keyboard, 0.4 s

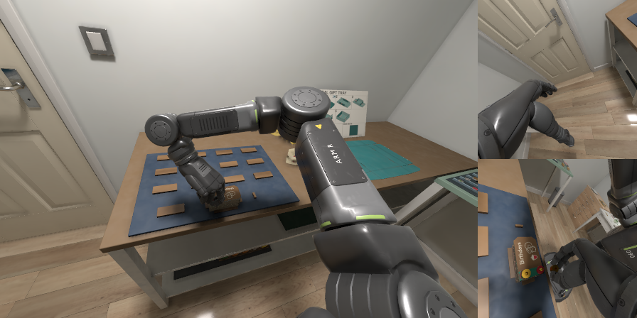R -43 379 294, 0 100 0, 90 0 -44, 10, tips 14 34 124, 23 60 125, 6 60 125, -10 43 55, -22 42 50. L -554 183 -103, 0 100 0, 61 0 -80, 96, tips 15 12 123, 21 -106 124, 4 -106 125, -13 -107 122, -28 -104 102. Base. Head -38 30. Camera 472, 7 61 79, 99 -11 0

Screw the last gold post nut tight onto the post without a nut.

R> d1 w3 x10
